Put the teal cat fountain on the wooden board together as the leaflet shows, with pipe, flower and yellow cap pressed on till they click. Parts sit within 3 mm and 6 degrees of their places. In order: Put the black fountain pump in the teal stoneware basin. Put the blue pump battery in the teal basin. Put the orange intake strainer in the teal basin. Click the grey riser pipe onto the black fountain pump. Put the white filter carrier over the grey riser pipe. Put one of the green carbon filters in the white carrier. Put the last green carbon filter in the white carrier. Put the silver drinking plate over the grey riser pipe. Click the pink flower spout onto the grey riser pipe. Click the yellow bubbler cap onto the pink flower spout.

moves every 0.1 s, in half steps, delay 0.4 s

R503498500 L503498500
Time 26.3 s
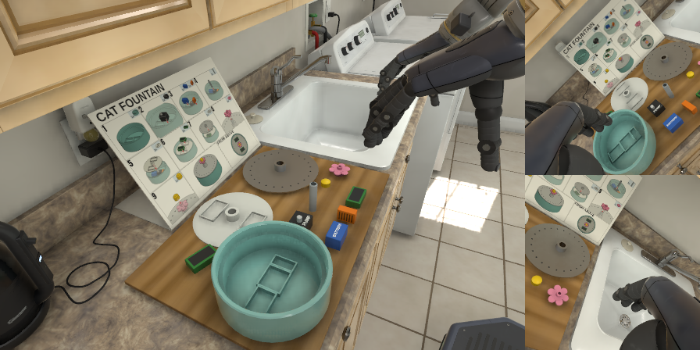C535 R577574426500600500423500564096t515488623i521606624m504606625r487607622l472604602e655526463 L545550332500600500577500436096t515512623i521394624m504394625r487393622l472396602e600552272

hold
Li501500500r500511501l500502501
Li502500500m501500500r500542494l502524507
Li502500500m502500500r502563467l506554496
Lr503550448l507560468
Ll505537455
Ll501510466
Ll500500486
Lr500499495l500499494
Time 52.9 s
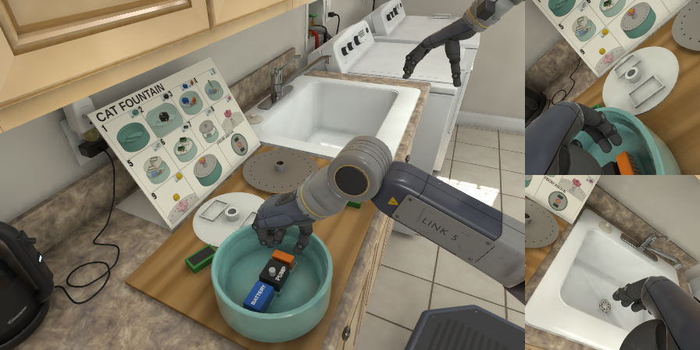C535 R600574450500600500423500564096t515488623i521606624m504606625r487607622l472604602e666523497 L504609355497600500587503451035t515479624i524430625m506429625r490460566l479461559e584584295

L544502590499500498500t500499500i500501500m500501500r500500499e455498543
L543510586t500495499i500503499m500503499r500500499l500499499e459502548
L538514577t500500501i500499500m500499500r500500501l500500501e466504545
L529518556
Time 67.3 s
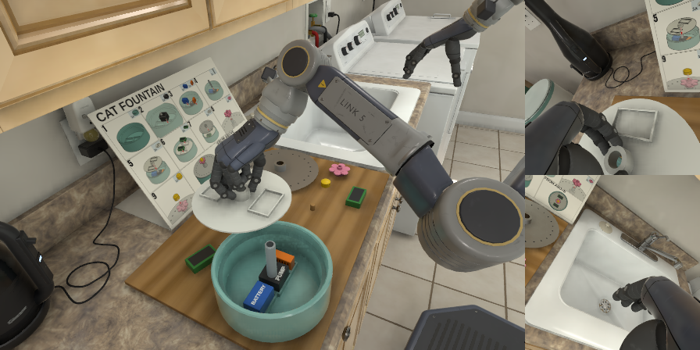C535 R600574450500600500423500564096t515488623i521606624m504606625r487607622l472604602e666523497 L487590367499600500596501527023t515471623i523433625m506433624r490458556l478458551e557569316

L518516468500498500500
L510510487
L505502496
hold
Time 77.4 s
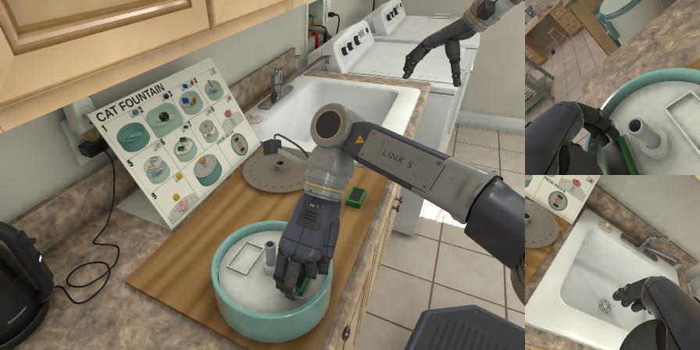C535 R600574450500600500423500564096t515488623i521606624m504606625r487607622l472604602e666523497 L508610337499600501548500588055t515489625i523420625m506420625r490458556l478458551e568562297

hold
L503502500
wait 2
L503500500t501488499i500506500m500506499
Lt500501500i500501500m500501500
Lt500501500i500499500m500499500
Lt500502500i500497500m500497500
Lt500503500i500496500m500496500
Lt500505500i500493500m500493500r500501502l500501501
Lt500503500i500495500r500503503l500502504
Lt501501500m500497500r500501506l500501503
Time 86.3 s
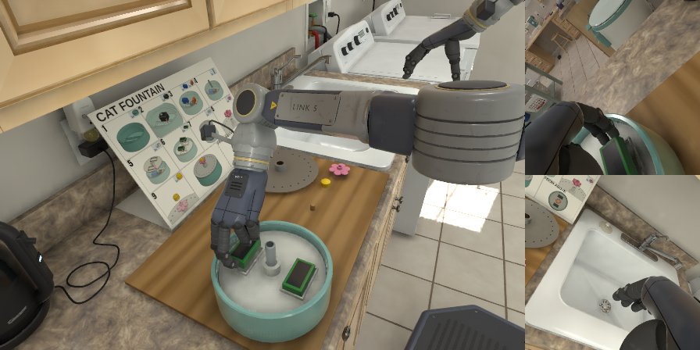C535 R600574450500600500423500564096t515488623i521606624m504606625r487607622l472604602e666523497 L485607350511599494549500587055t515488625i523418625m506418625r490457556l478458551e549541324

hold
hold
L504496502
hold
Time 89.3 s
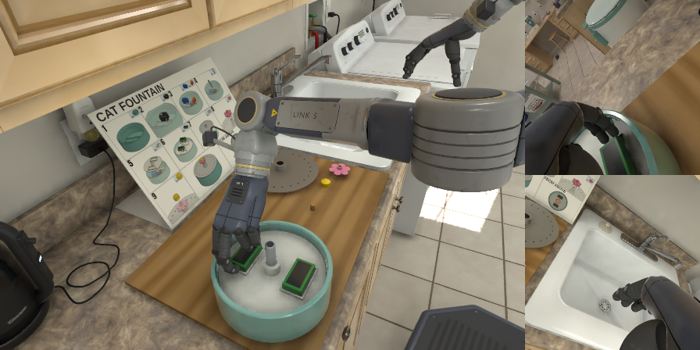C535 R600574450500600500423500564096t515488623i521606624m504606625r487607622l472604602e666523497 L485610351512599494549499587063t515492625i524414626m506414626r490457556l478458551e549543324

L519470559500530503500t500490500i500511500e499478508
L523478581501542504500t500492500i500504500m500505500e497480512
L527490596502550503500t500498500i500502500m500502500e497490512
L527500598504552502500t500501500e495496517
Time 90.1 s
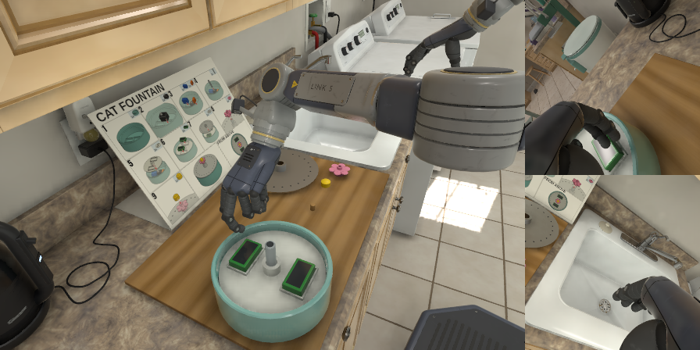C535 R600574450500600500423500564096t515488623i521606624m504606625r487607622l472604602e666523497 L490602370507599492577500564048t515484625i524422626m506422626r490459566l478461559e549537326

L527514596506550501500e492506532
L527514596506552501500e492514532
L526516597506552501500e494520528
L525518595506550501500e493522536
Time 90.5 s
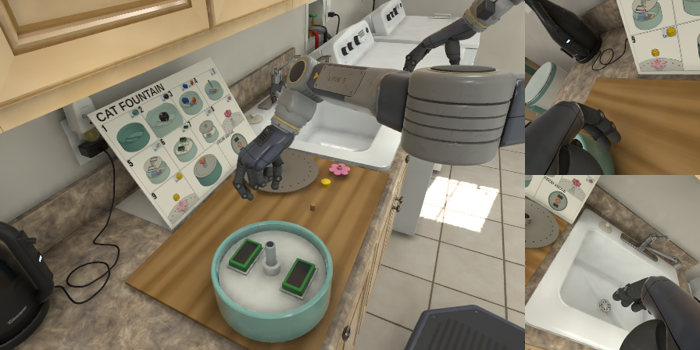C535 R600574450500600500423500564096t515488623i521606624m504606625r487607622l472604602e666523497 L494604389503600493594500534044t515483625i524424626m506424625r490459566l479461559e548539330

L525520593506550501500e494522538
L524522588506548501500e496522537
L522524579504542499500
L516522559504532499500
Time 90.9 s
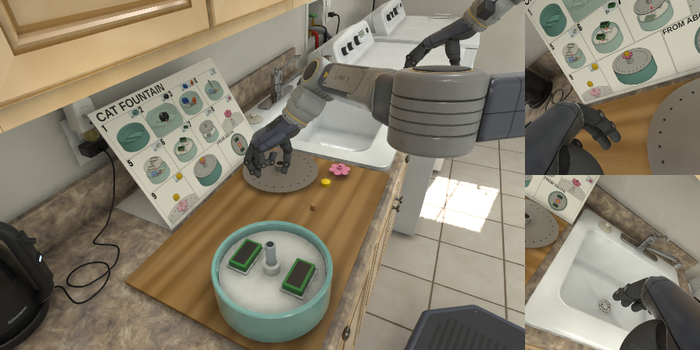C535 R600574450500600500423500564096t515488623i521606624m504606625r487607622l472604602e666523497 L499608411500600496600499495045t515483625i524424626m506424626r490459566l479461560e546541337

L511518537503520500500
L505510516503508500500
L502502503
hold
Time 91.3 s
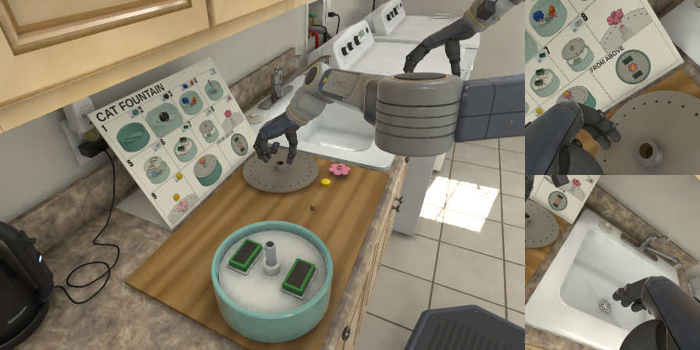C535 R600574450500600500423500564096t515488623i521606624m504606625r487607622l472604602e666523497 L504613431500600498592499460045t515483625i524424626m506424626r490459566l479461560e545546345

L503498498500500500500
hold
L502500499
L502510499
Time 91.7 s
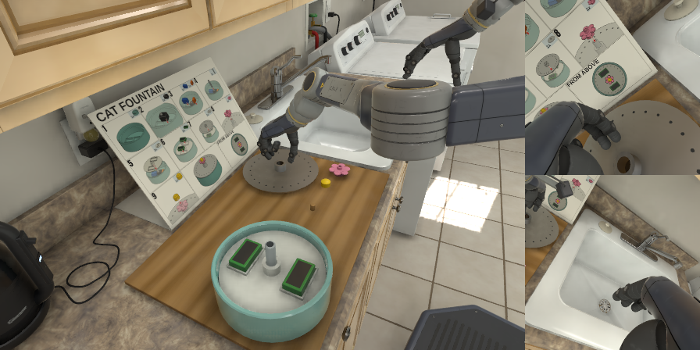C535 R600574450500600500423500564096t515488623i521606624m504606625r487607622l472604602e666523497 L505616436500600500587500452045t515483625i524424626m506424626r490459566l479461560e545549347

L502520499t500498500i500501500m500501500
L502524499t500494499i500503499m500503499r500500499l500500499
L502522499t500496500i500504500m500504500l500499500
L502514499t500489500i500511500m500511500
L502506499t500490500i500511500m500511500e499498508
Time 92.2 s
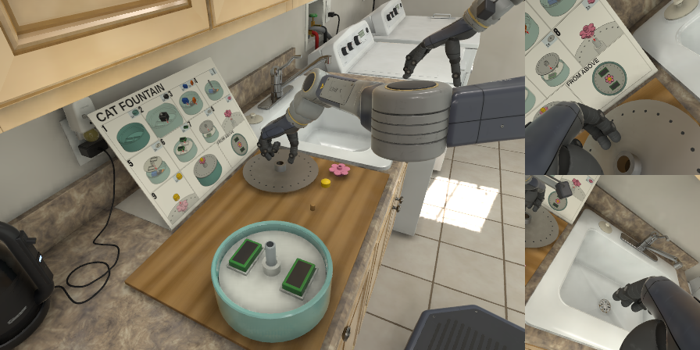C535 R600574450500600500423500564096t515488623i521606624m504606625r487607622l472604602e666523497 L505617436500600500587500451045t515483625i524424626m506424626r490459566l479461560e545549347

Lt500490498i499505499m500505498l500500499
Lt501480493i499506497m500506496r500500497l500500497
Lt503470488i498512495m499512494
Lt503473490r500500497l501499497
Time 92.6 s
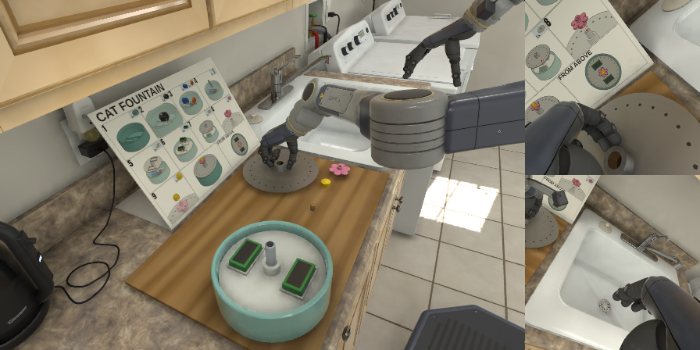C535 R600574450500600500423500564096t515488623i521606624m504606625r487607622l472604602e666523497 L505622436500600500587500452033t515477625i524429626m506429626r490459566l479461560e546552348

Lt503473490i498515496m499515494r500500497
Ll501499498
L503496498t502476492i498513497m500513496r500500497l500500498
Lt501482494i499510497m500510496l500500498
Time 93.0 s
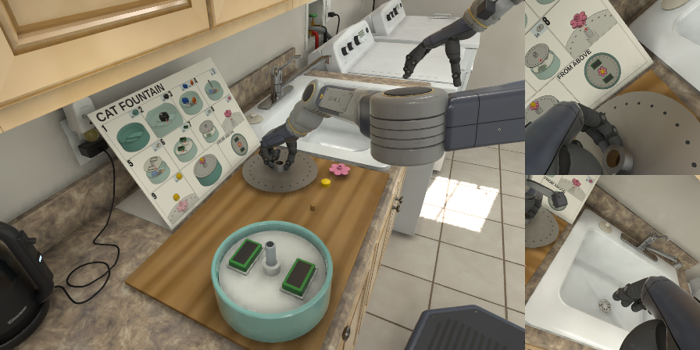C535 R600574450500600500423500564096t515488623i521606624m504606625r487607622l472604602e666523497 L505622436500600500587500452025t515471624i524432625m506432625r490459563l478460557e545551348

Lr500499497l500500498
Lm500510496l500499498
Lt501481494r500499498l500499498
hold
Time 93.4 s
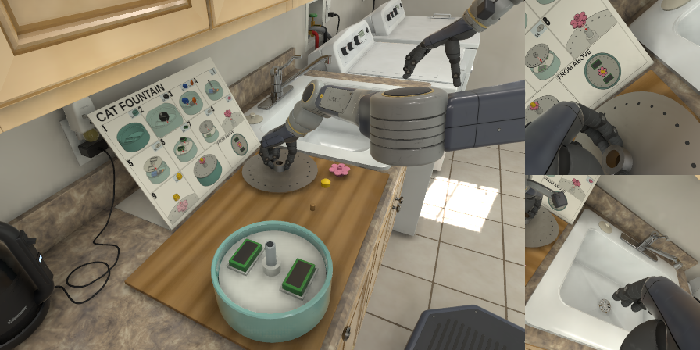C535 R600574450500600500423500564096t515488623i521606624m504606625r487607622l472604602e666523497 L505622436500600500587500451024t516472624i523433625m505433625r490459560l479459555e545551348

L503492498i499509498m500510497r499499499
L503482498
L503468490
L500456474
L497448451t502478493i498511497m500512496r500499499
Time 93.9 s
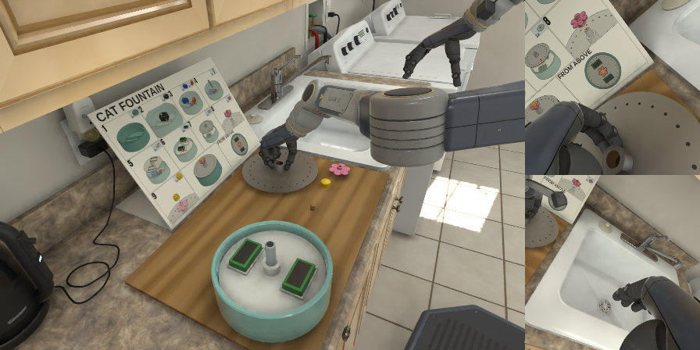C535 R600574450500600500423500564096t515488623i521606624m504606625r487607622l472604602e666523497 L505622436500600500587500452025t515472624i524433625m506433625r490458557l478458552e545551348

L496444427t502475491i498513496m500513494e507464435
L494444413t502472490i498514496m500515494
L495448407
L495452404
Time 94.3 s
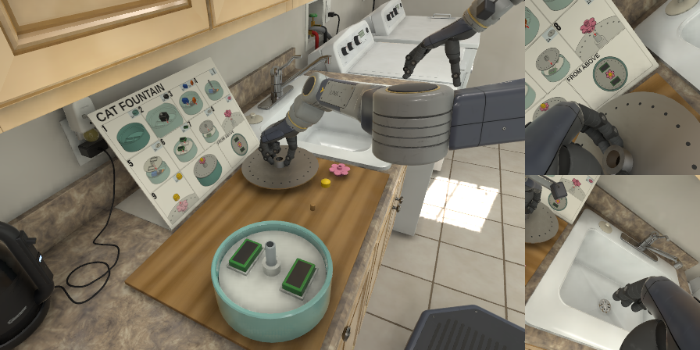C535 R600574450500600500423500564096t515488623i521606624m504606625r487607622l472604602e666523497 L505616433500600500587500452025t515472624i524433625m506432625r490458556l478458551e545548344

L494456403m499514494e532476421
L494458403e537476425
L495462404e541480429
L494464403e546484430
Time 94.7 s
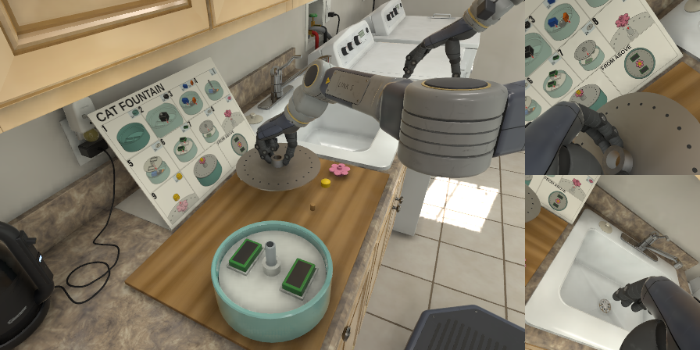C535 R600574450500600500423500564096t515488623i521606624m504606625r487607622l472604602e666523497 L503605415500600500587500452024t515472624i524434625m507433625r490457556l478458551e549541327

L494464400
L494468400
L494472400
L494476400t504472489e550500453
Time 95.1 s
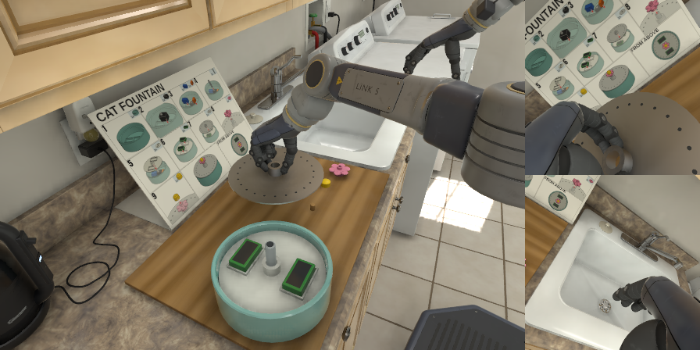C535 R600574450500600500423500564096t515488623i521606624m504606625r487607622l472604602e666523497 L502596394500600500587500452024t514472624i524434625m506433625r490457556l478458551e557537309

L495480397e550502457
L494490400e547512463
L495502404e539524469
L496514424e531522478
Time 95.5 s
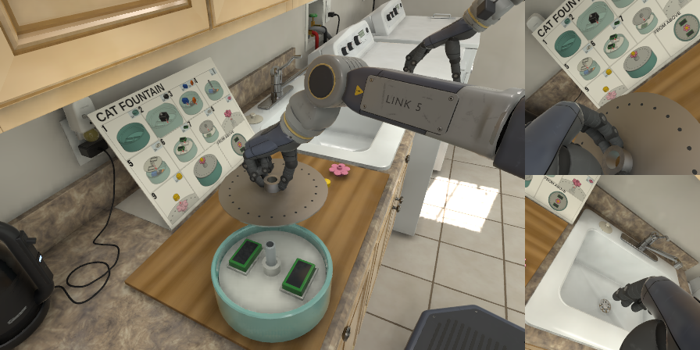C535 R600574450500600500423500564096t515488623i521606624m504606625r487607622l472604602e666523497 L499589369500600500587500451024t514472624i524434625m506433625r490457556l478458551e572536292

L501526456
L502522480
L502508496
hold
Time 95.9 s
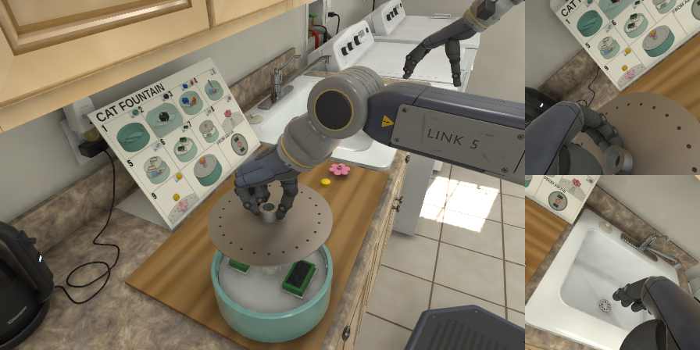C535 R600573450500600500423500564096t515488623i521606624m504606625r487607622l472604602e666523497 L498588347500600500588500452024t515472624i524433625m506433625r490457556l478458551e582540284

hold
hold
L504496502501494502500
L507498505501490502500
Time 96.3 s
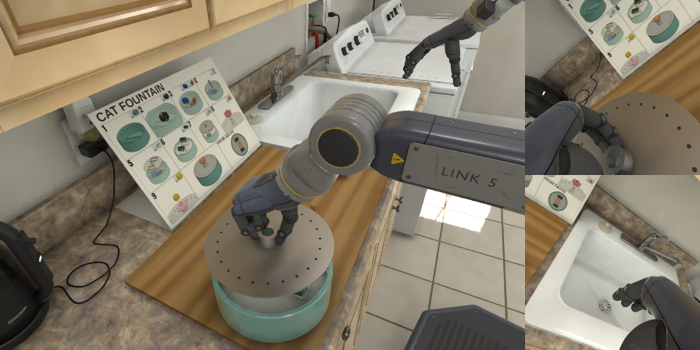C535 R600574450500600500423500564096t515488623i521606624m504606625r487607622l472604602e667524497 L497593343500600500587500451024t515472624i524433625m506433625r490457556l478458551e583542283

L507500502
L506500501
L503502500
L503504500
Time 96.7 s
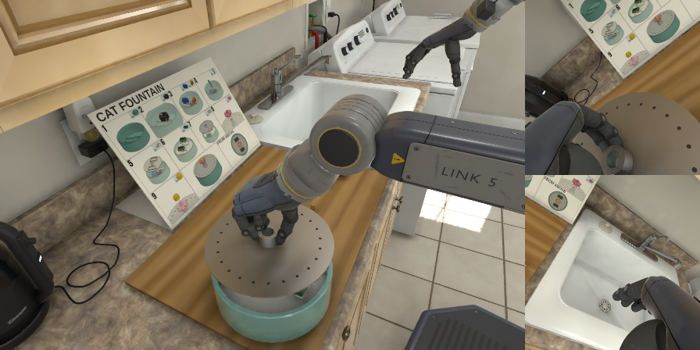C535 R600574450500600500423500564096t515488623i521606624m504606625r487607622l472604602e666524497 L497593343500600501588500453024t515472624i524433625m506433625r490457556l478458551e583542283

L503506500
L503506500
L503510500
L506514501
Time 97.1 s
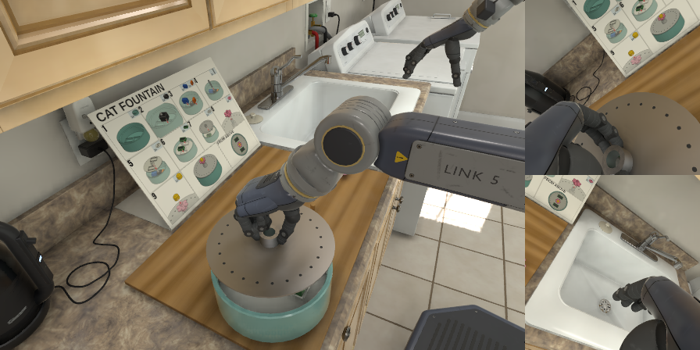C535 R600574450500600500423500564096t515488623i521606624m504606625r487607622l472604602e666523497 L498594344500600501590501455024t515472624i524433625m506433625r490457556l478458551e583542283

L506508501
L503500500
hold
hold
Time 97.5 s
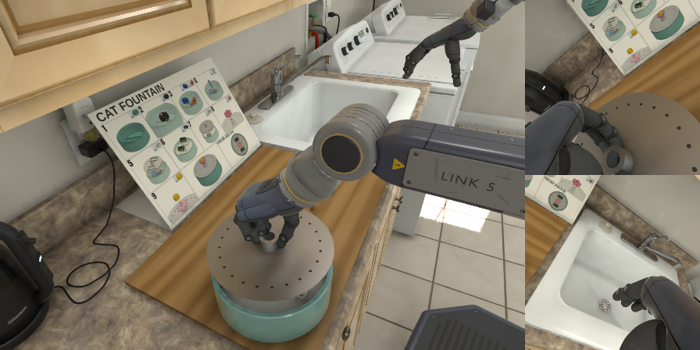C535 R600574450500600500423500564096t515488623i521606624m504606625r487607622l472604602e666523497 L498596343500600501589501455024t515472624i524433625m506433625r490457556l478458551e583543283

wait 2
L504506499
L504518499
L503522500e496506501
L503520500
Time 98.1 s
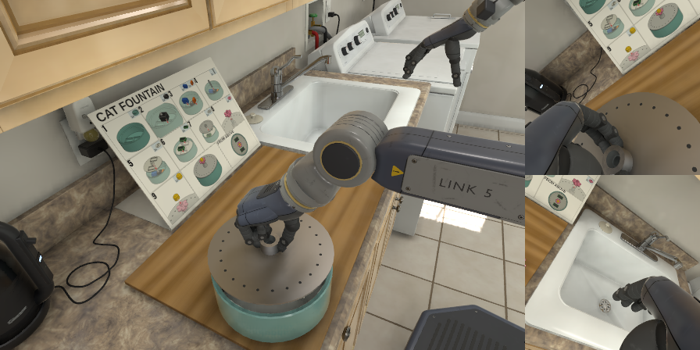C535 R600574450500600500423500564096t515488623i521606624m504606625r487607622l472604602e666524497 L498598344500600501589501455024t515472624i524433625m506433625r490457556l478458551e583544283

L503516500
L503512500
L503508500
L503506500
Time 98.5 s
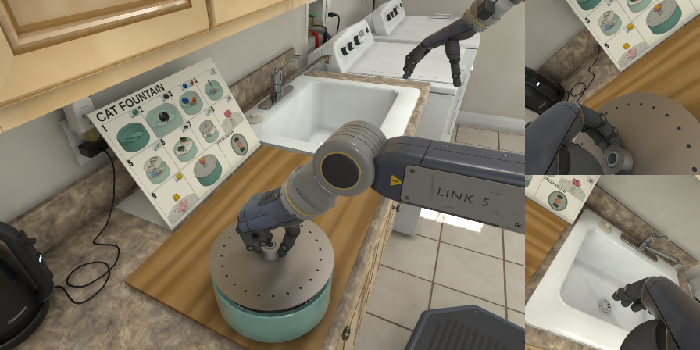C535 R600574450500600500423500564096t515488623i521606624m504606625r487607622l472604602e666523497 L498601343500600501589501455024t515472624i524433625m506433625r490457556l478458551e583546283

hold
hold
hold
Lt502486496i499507498m499508497
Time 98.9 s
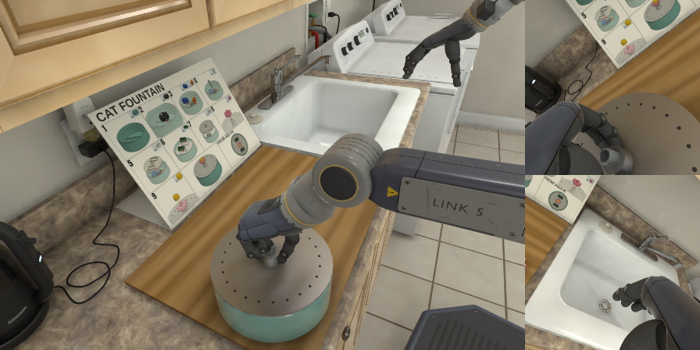C535 R600574450500600500423500564096t515488623i521606624m504606625r487607622l472604602e666523497 L498605344500600501589501455024t515472624i524433625m506433625r490457556l478458551e583547283

Lt500501500i500501500m500501500
Lt500501500i500498500m500498500
Lt500502500i500497500m500497500
Lt500502500i500496500m500496500
Lt500506500i500495500m500495500r500501502l500501502
Lt500505500i500497500m500497500r500503503l500502504
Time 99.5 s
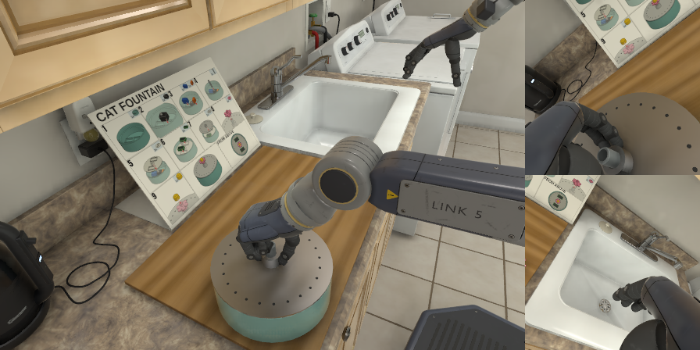C535 R600574450500600500423500564096t515488623i521606624m504606625r487607622l472604602e666523497 L498606343500600501589501455027t515474624i524433625m506432625r490457556l478458551e583548283

Lr500502506l500501503
Lr500501504l501502503
L504500502l501502503
Lr500500502l501501503
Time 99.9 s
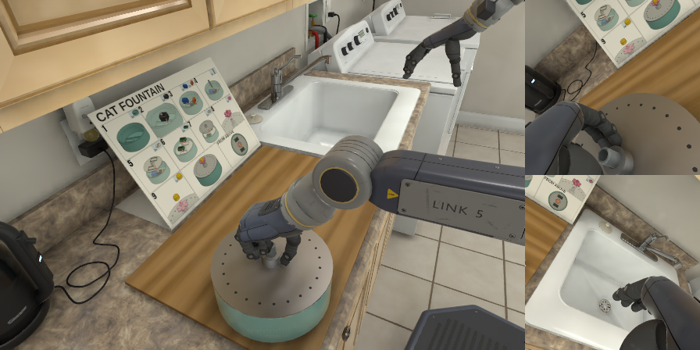C535 R600574450500600500423500564096t515488623i521606624m504606625r487607622l472604602e666523497 L498605343499600501589501455036t515478624i524428625m506427625r490458557l478459552e583548283

Lr500500502
Lr500500502
Lr500500502l500500502
L504488502r500500502
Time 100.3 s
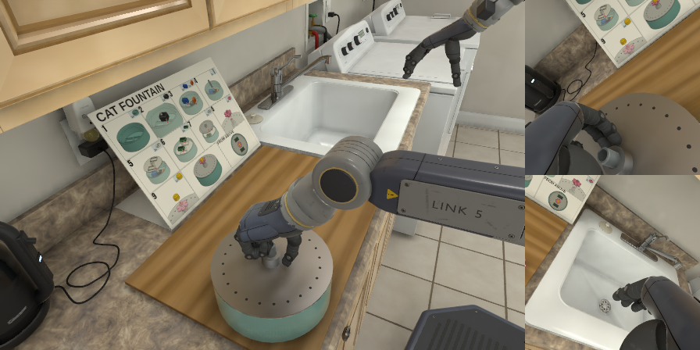C535 R600574450500600500423500564096t515488623i521606624m504606625r487607622l472604602e666523497 L498606344500600501590501455039t515480624i524427625m506427625r490460562l479462557e583548283

L505474503r500500502
L516470523500508500500t500509500i500491500m500491500
L532480554500520500500t500511500i500489500m500489500e489490506
L545492579501528502500e482494509
L551502593501534502500t500504500e476502514
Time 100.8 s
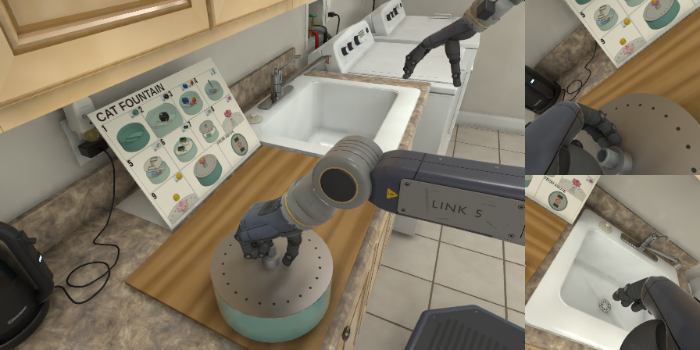C535 R600574450500600500423500564096t515488623i521606624m504606625r487607622l472604602e666523497 L498605344500600501589501455039t515480624i524427625m506427625r490460565l478462559e583547283

L553508596500536500500
L553510596500534500500
L555512595500534500500e463510527
L555514595500536500500e458508534
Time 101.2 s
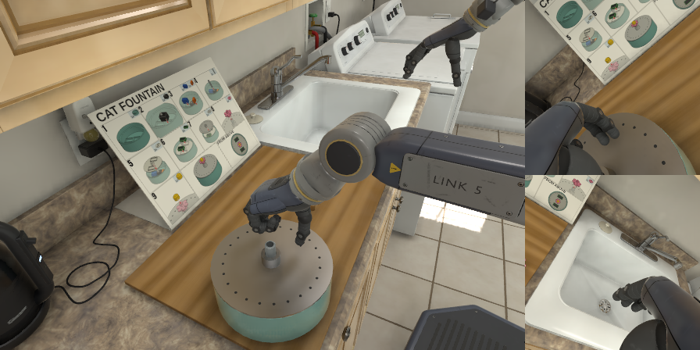C535 R600574450500600500423500564096t515488623i521606624m504606625r487607622l472604602e666523497 L503601354499600501583501444058t515490624i524417625m506417625r490460566l478461560e581545284

L554516597500536500500e454512539
L554518597503534500500e452518549
L553518596503534500500e453520553
L553518593500534500500e452520559
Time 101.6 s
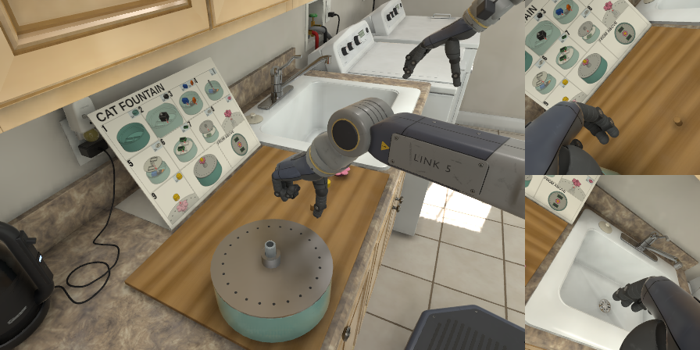C535 R600574450500600500423500564096t515488623i521606624m504606625r487607622l472604602e666523497 L515603375499600501565501424060t515491624i524416625m506416625r490460566l478461560e574547289

L553518593500534500500e453520566
L553522593501534502500e455518572
L552522591501534502500e458518576
L550522588502532499500e466526576
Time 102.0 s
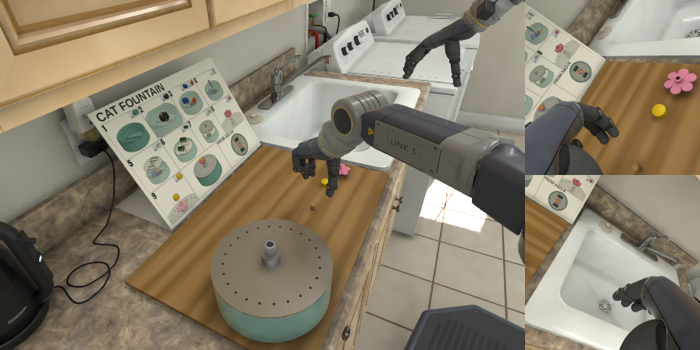C535 R600574450500600500423500564096t515488623i521606624m504606625r487607622l472604602e666523497 L526608397500600502542502409060t515491624i524416625m506416625r490460566l478461560e564551299

L543522573502526499500e474520570
L531520552501518502500e483514552
L518512529501512502500
L507504509
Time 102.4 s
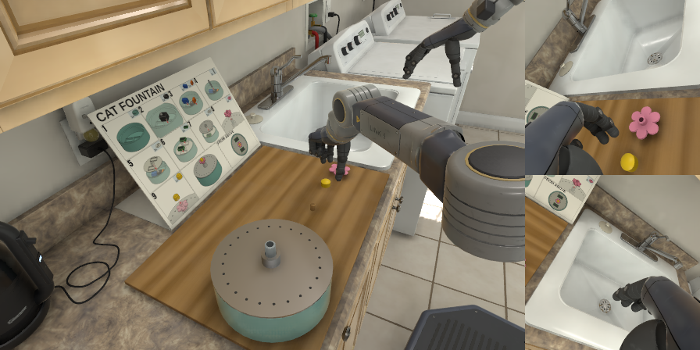C535 R600574450500600500423500564096t515488623i521606624m504606625r487607622l472604602e666523497 L538613420500600501514501401060t515491624i524416625m506416625r490460566l478461560e552556319

hold
hold
hold
L503510500
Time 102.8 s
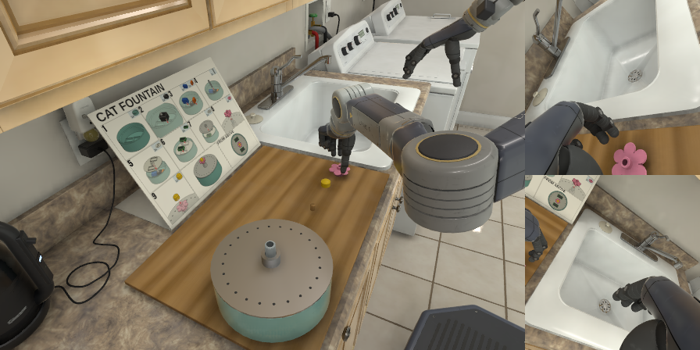C535 R600574450500600500423500564096t515488623i521606624m504606625r487607622l472604602e666523497 L544617430500600501502501400060t515491624i524416625m506416625r490460566l478461560e550558326

L502522499t500498500
L502528499t500493500i500503500m500502500r500500499l501499499
L502524499t500495500i500504500m500503500r500499500l501499500
L503514500t500495500i500505500m500505500r500500501
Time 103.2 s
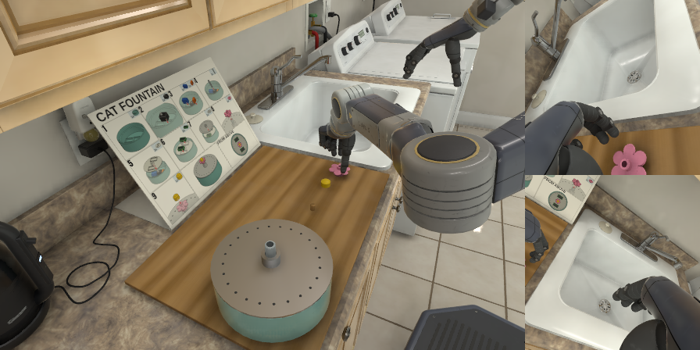C535 R600574450500600500423500564096t515488623i521606624m504606625r487607622l472604602e666523497 L544617430500600502501502400060t515491624i524416625m506416625r490460566l478461560e550558326

L503506500t500496500i500505500m500505500r500500501
Lt500496500i500505500m500505500
L502500499t500497500i500504500m500505500
Lt500498500i500501500m500501500r500500499
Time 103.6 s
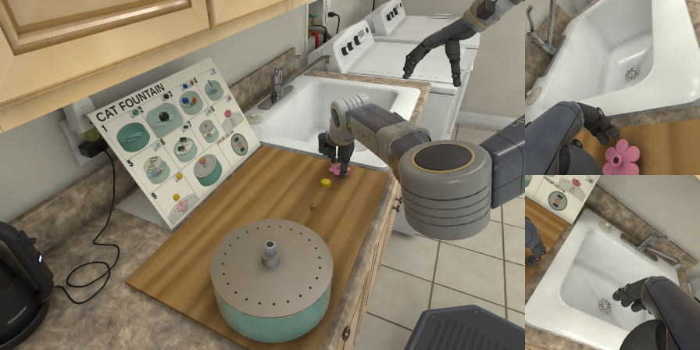C535 R600574450500600500423500564096t515488623i521606624m504606625r487607622l472604602e666523497 L544623430500600502502502400054t515486624i524419625m506417625r490460566l479461559e550562326

Lt500493499i499502499m500501499r500500497l500500498
hold
Lt501492499i500504500m500503499r500500497l500500497
L503494500t501494499r500500497
